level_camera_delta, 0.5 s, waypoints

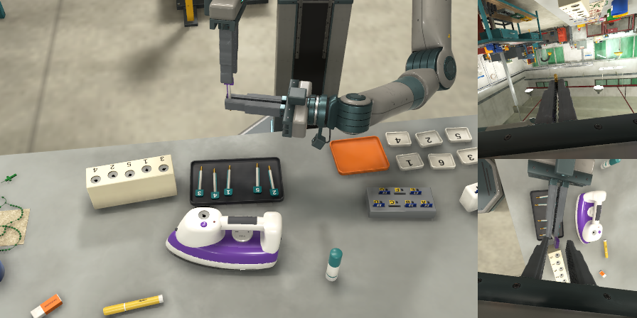R -36 725 861, -4 98 -20, -18 -21 -96, 34. L -34 805 858, -98 1 18, -18 0 -98, 5. Camera 1916, -2 76 65, 100 2 0

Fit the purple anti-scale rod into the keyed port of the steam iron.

R500512498523500496500 L500500499500500500496
